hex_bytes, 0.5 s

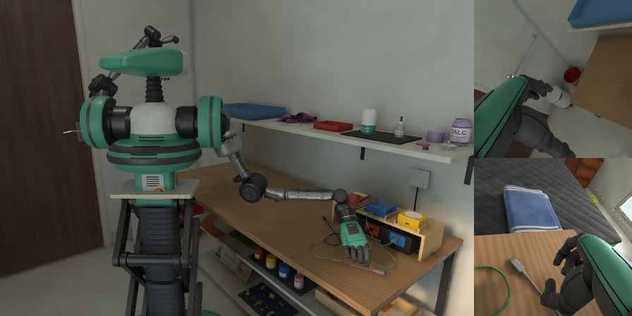R 412 598 888, 23 97 -2, -7 -1 -100, 12, tips 17 28 107, 17 66 108, 7 43 74, -10 40 66, -21 39 59. L -364 10 1590, 0 100 0, -2 0 -100, 96, tips 15 12 123, 21 -106 124, 4 -106 125, -13 -107 122, -28 -104 102. Base. Camera 636, 0 26 97, 100 1 0

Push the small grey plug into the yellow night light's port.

8897F58A578382B9DCDFB800800800800800800800800800800800800800800800800800800800800800000800800800800800800800800800800800800800800800800800800
